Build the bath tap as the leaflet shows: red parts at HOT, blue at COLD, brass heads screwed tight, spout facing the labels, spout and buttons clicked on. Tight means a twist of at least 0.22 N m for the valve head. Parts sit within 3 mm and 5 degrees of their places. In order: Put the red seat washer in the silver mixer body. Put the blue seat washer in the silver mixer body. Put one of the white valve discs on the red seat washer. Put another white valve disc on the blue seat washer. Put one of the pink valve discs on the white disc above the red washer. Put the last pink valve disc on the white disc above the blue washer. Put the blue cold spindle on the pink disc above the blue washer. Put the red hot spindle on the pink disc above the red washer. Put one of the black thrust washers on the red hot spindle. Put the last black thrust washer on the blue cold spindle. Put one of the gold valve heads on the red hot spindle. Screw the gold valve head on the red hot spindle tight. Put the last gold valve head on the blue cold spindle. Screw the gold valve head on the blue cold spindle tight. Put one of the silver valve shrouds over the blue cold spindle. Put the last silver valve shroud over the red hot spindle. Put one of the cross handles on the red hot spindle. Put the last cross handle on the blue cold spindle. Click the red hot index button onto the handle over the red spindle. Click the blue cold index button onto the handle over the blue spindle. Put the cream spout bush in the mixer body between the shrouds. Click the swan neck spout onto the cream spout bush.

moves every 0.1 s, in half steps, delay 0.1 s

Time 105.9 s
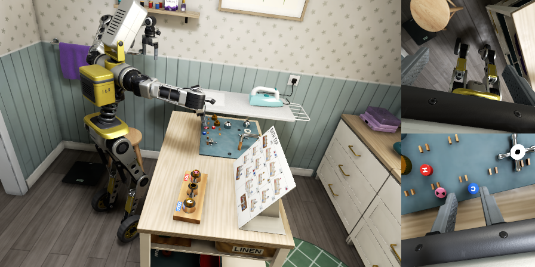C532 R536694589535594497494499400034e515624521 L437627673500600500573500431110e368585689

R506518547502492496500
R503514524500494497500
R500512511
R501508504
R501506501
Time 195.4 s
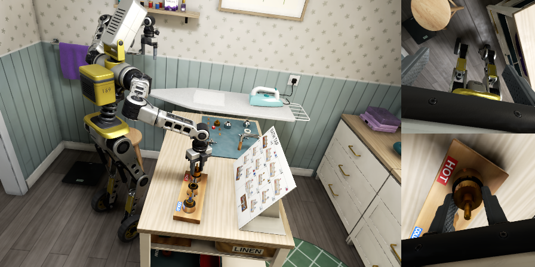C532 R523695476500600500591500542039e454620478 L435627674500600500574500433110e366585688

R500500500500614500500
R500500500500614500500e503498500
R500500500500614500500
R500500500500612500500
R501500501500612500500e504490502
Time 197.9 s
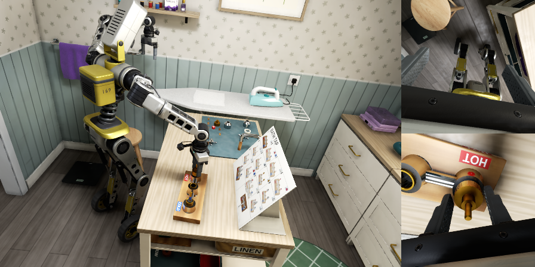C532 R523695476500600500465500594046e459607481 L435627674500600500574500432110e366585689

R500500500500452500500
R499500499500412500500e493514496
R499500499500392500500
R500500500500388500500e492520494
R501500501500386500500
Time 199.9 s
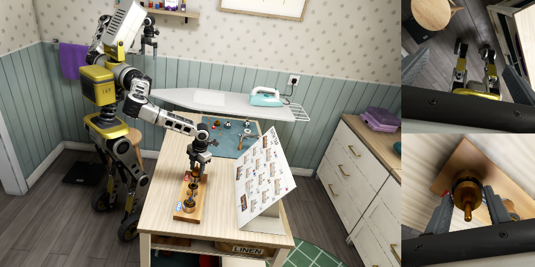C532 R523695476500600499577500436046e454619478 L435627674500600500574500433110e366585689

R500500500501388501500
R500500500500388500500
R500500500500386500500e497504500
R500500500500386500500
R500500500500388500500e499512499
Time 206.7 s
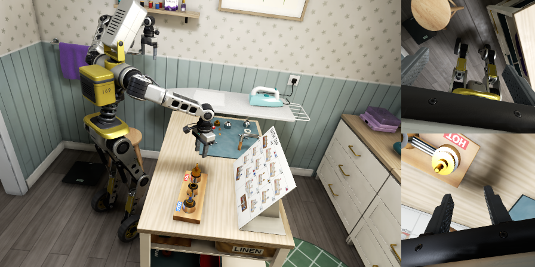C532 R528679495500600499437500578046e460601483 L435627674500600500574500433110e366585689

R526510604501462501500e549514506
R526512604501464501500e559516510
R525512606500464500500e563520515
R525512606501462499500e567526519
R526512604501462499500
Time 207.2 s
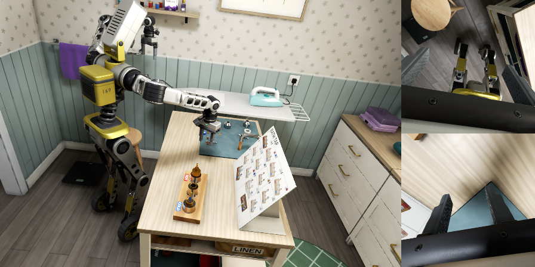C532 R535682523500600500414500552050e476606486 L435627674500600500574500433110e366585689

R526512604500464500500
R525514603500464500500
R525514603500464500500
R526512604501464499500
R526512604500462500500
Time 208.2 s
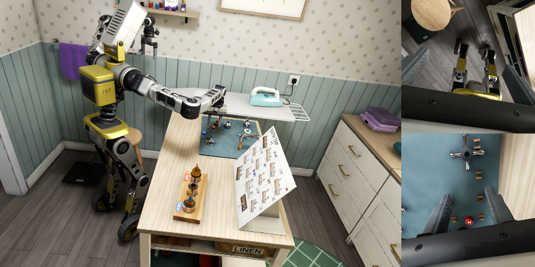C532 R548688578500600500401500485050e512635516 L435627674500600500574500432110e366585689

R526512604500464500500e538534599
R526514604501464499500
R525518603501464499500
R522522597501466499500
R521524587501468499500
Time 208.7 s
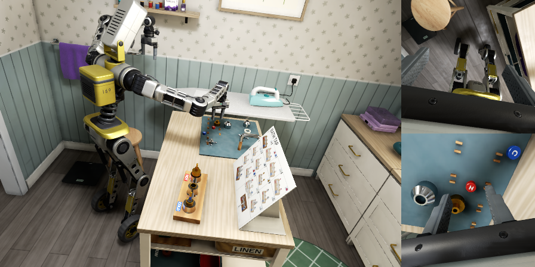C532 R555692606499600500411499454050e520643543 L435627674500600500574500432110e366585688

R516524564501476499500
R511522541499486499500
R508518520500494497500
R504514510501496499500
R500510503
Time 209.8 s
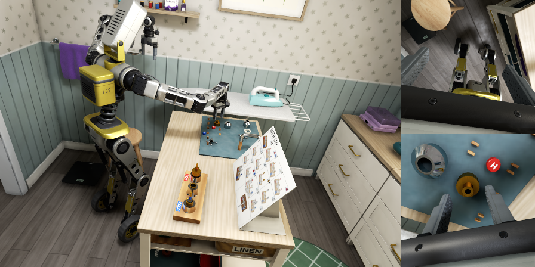C532 R558698617500600500419500442050e519645555 L435627674500600500574500432110e366585689

R501538501
R500544503
R499538501
R500526500
R500516500
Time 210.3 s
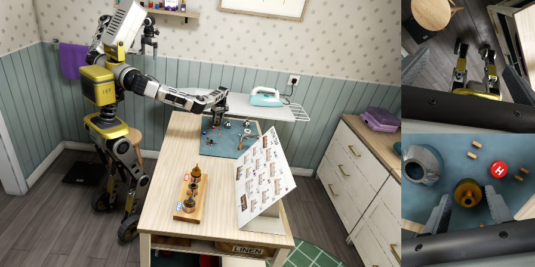C532 R558708617500600500419500442050e518648556 L435627674500600500574500432110e366585689

R500508500
hold
hold
R500498500500500500477
hold
hold
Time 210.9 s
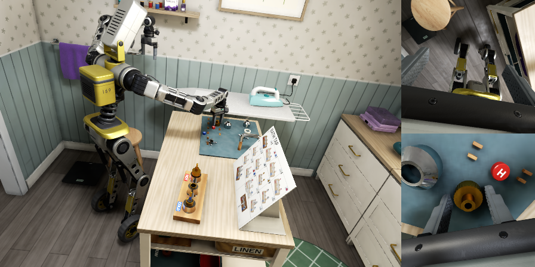C532 R558709617500600500419500442039e518649556 L435627674500600500574500432110e366585689

hold
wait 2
R499476493500498500500
R496452479500496500500
R489442447500490500500
R480448414500482500500
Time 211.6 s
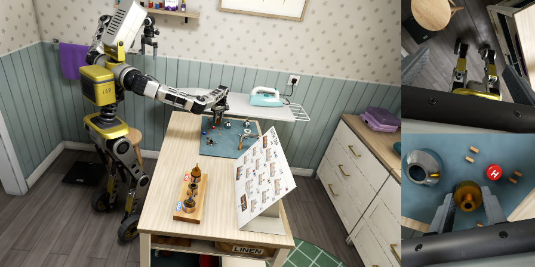C532 R557701612500600500421500439039e519646550 L435627674500600500574500432110e366585689

R477460396500478500500
R475468392500476503500
R474476390500476503500
R474478390499476501500
R473480389499476501500
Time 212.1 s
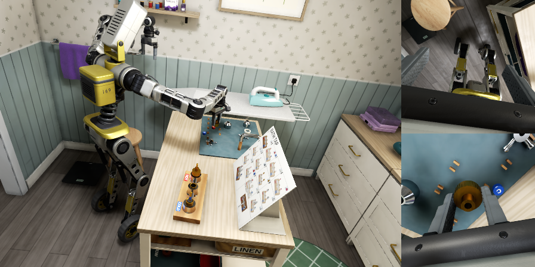C532 R550692583500600500435500424039e514637520 L435627674500600500574500432110e366585689

R475482389499476501500
R475482389500476500500
R475480389500476500500
R475480389500476500500
R474480390500476503500e428438441
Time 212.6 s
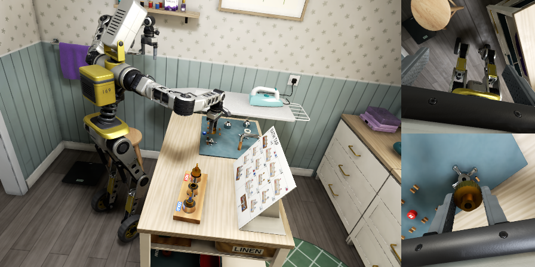C532 R544688556501600500452501412039e502624501 L435627674500600500574500433110e366585689

R474480390499478501500e428448449
R477480390500478500500
R477482390500476500500
R474482390499476501500
R474480390499476501500
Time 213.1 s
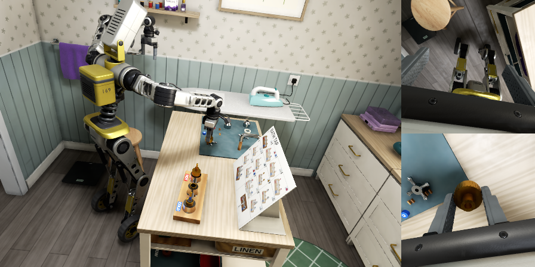C532 R537682524500600500474500403039e479607487 L435627674500600500574500432110e366585689

R477480390500476500500e430484478
R477480390500476500500e433490481
R475480389500476500500e440492485
R475480389500476500500e447498487
R475480392499476501500e454504489
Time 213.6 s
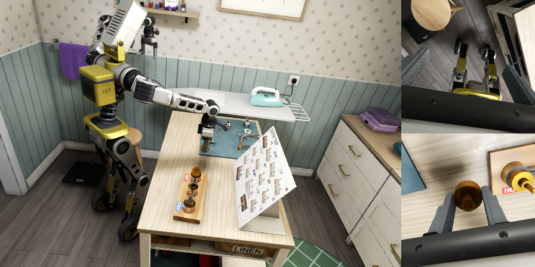C532 R530677495500600501496501400039e462604482 L435627674500600500574500432110e366585689

R475482392497476500500
R475482389499476499500
R475480389500476500500
R477480390499476501500
R475482392499476501500
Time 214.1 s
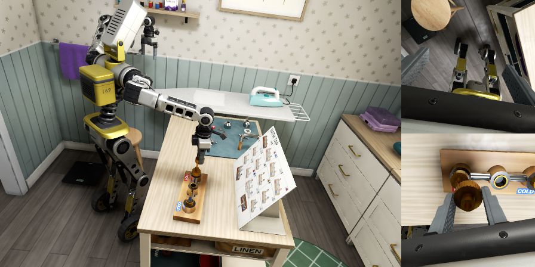C532 R524672465500600501518501402039e454606480 L435627674500600500574500433110e366585689

R475482392499474499500e503520494
R475488389499474499500e511528495
R475496392499476501500
R479512407499480501500
R485522426499484499500
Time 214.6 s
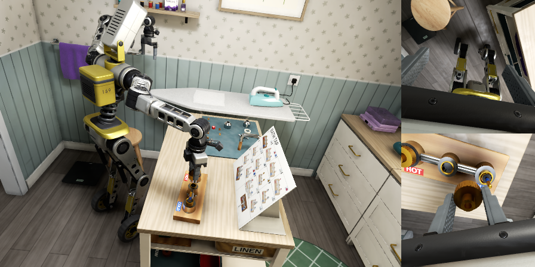C532 R517671437500600501538501408039e459613479 L435627674500600500574500432110e366585689

R492526453497490500500
R496524479499494501500
R500518494
R501510499
R501506499
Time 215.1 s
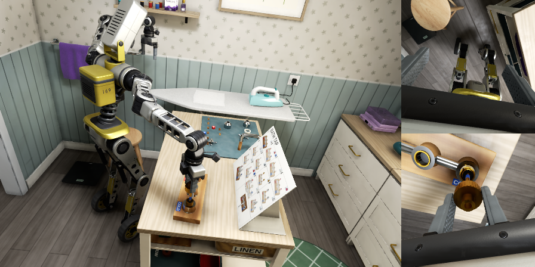C532 R516676430500600500543500410039e463617479 L435627674500600500574500433110e366585689

hold
hold
hold
R504510504
R507520507
R508520506
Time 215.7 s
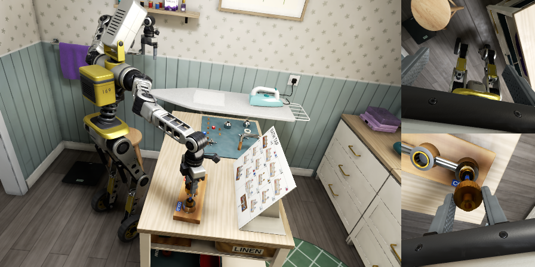C532 R516678430500600500543500410039e464618479 L435627674500600500574500432110e366585689

R503514503
R500514500
R499520499
R500532500
R500542500
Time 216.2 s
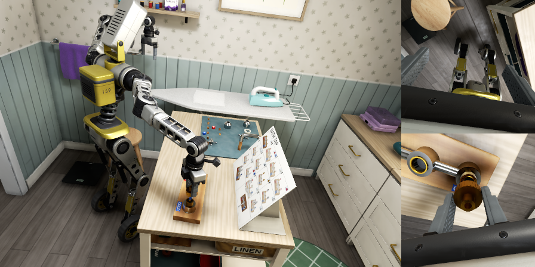C532 R517684431500600500543500410039e464621479 L435627674500600500574500432110e366585689

R500538500
R500530500
R501520501
R501514501
R500510500
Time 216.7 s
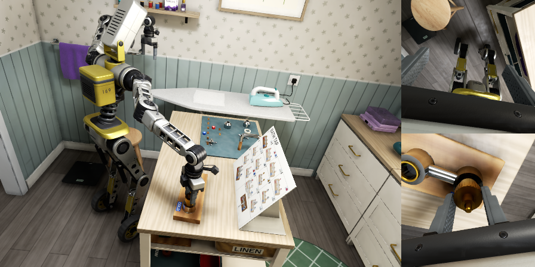C532 R517692431500600500543500410039e465625479 L435627674500600500574500432110e366585689

R500508500
R500506500
hold
hold
R500502500500544500500
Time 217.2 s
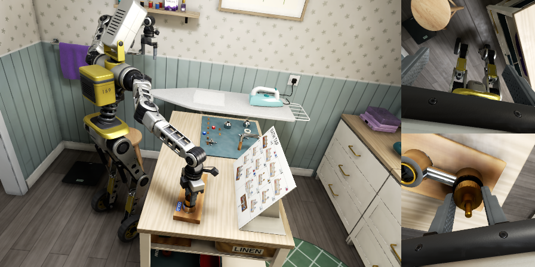C532 R517694431500600500543500410039e465626479 L435627674500600500574500432110e366585689

R500502500500588500500
R500502500500606500500e496500501
R500502500500606500500
R500502500500606500500
R500502500500608500500
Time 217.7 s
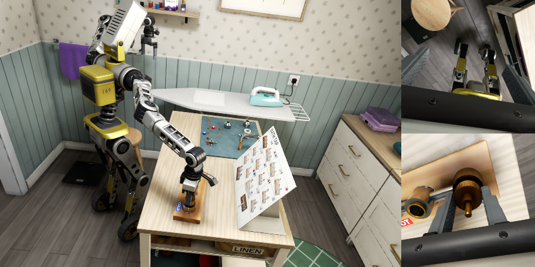C532 R517694431500600500456500410039e465625479 L435627674500600500574500432110e366585689

R500502500500608500500
R500502500500606500500
R500502500500606500500
R500502500500608500500
R500502500500608500500e500498500
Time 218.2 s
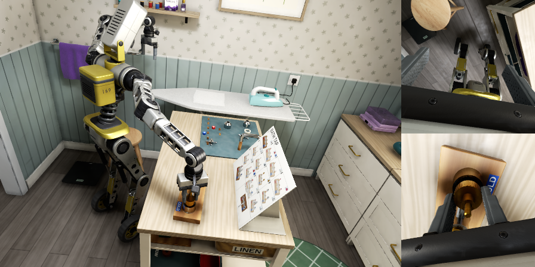C532 R517694431500600500401500487039e466622480 L435627674500600500574500433110e366585689

R499502499500608500500
R499502499500608500500
R499502499500606500500
R499502499500606500500
R499502499500608500500
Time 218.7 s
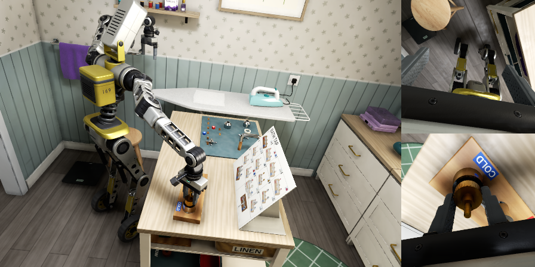C532 R517694431500600500435500576039e467621480 L435627674500600500574500433110e366585688

R499502499500608500500e503496500
R497502500501606501500
R497502500501606501500
R497502500501600501510
R497502500501564501507
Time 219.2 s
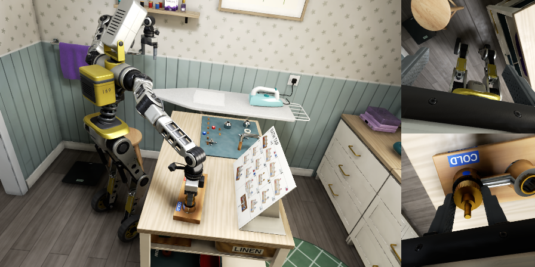C532 R517694431500600500525500597047e468619480 L435627674500600500574500432110e366585689

R500502500500524500500
hold
R501500501500492500500
R500500500500456500500
R500500500500418500500e493512496
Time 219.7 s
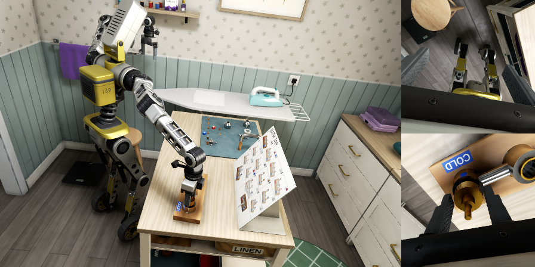C532 R517694431500600500523500597046e469619480 L435627674500600500574500432110e366585689

R500500500500400500500
R500498500500396500500
R500500500500394500500
R501500501500394500500
R500500500500396500500
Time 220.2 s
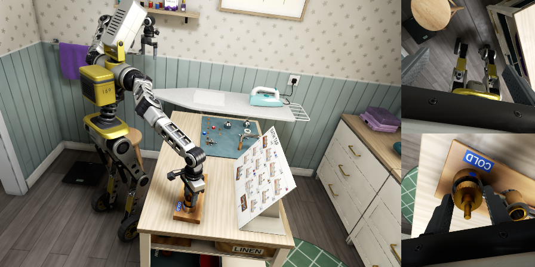C532 R517694431500600500434500575046e467621480 L435627674500600500574500433110e366585689

R500500500500396500500
R500500500500394500500
R500500500500394500500e492510500
R500500500500396500500
R500500500500396500500
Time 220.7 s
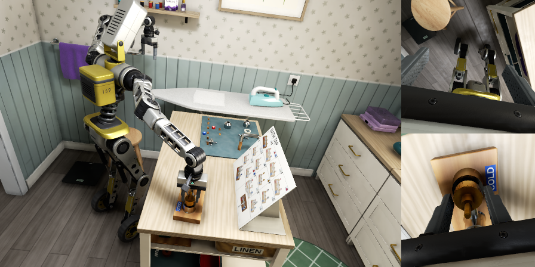C532 R517694431500600501401500489046e466623479 L435627674500600500574500432110e366585689

R501500499499396499500
R500500500499396499500
R500500500500394500500
R500500500500394500500
R500500500500396500500e496510498
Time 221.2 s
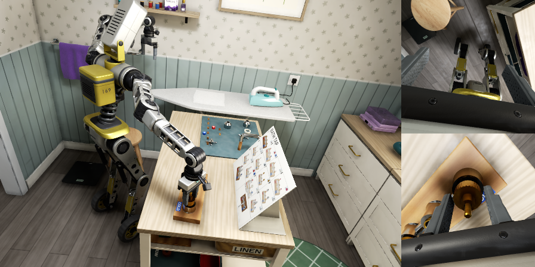C532 R517694431500600500445500417046e465624479 L435627674500600500574500432110e366585689

R500500500500396500500
R500502500500394500500
R500500500500394500500
R500500500500396500500
R500500500500396500500
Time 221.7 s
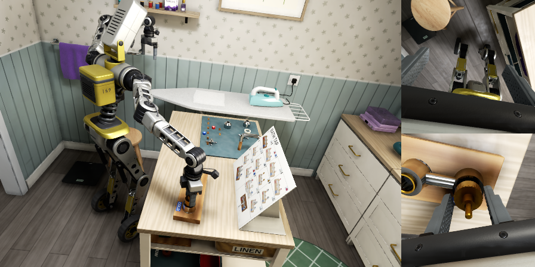C532 R517694431500600500546500411046e465626479 L435627674500600500574500432110e366585689

R500500500500394500500
R500500500500394500500
R500500500500396500500e496508498
R500500500500396500500
R500500500500394500500
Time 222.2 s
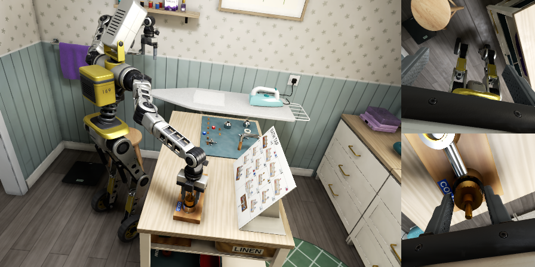C532 R517694431500600500598500478046e465627479 L435627674500600500574500433110e366585689

R500500500500402500500
R500500500500438500500
hold
hold
R500500500500500500488
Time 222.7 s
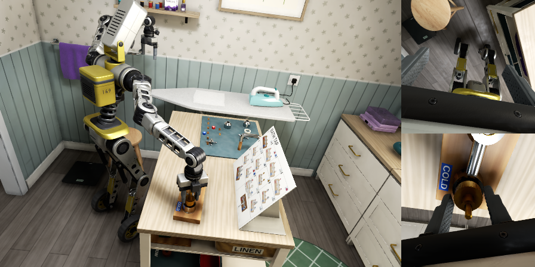C532 R517694431500600500594500534046e464627479 L435627674500600500574500432110e366585688

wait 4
R500500500500500500494
hold
hold
R500500500500546500500
R500500500500594500500
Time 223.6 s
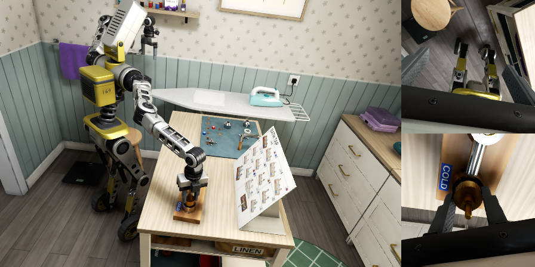C532 R517694431500600500595500531039e464627479 L435627674500600500574500432110e366585688

R500500500500612500500e500502500 Le501500501
R500500500500612500500
R500500500500614500500
R500502500500614500500
R500502500500612500500
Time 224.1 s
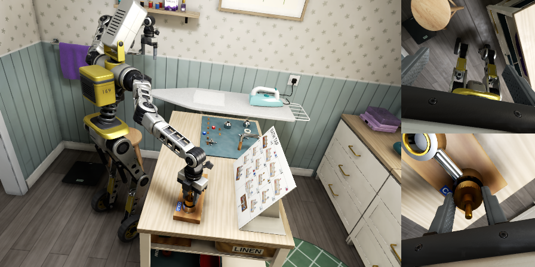C532 R517694431500600500576500435039e465627479 L435627674500600500574500433110e366585689

R500502500500612500500
R500500500500614500500
R500500500500614500500e497502500
R500500500500614500500
R500500500500614500500
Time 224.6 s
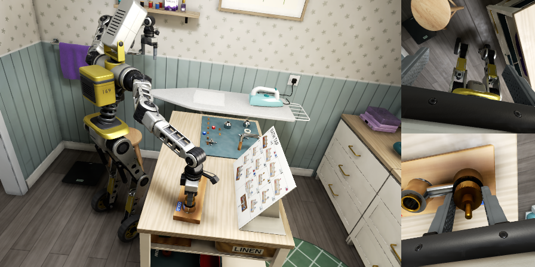C532 R517694431500600500472500404039e465626479 L435627674500600500574500432110e366585689

R500500500500614500500
R500500500500612500500
R500500500500612500500
R500502500500614500500
R500500500500614500500
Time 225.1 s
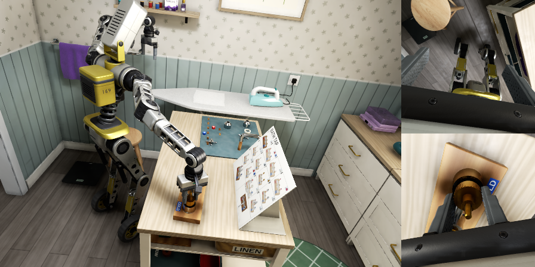C532 R517694431500600500403500476039e466623480 L435627674500600500574500432110e366585689

R500500500500614500500
R500500500500614500500e500498500
R500500500500612500500
R500500500500612500500
R500500500500614500500
